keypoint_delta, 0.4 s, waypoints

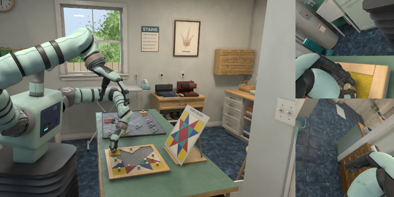R -108 160 653, 0 100 0, 91 0 -42, 81, tips 13 -10 103, 18 89 104, 3 90 105. L -172 529 1030, -4 100 -3, 34 4 94, 5, tips 12 -30 105, 20 -48 106, 6 -49 105. Base. Camera 1447, 0 23 97, 100 -1 0

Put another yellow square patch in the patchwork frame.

R500500500500500500500500500 L499500500502500504499500496t500501500i500499500m500498500 B500500500
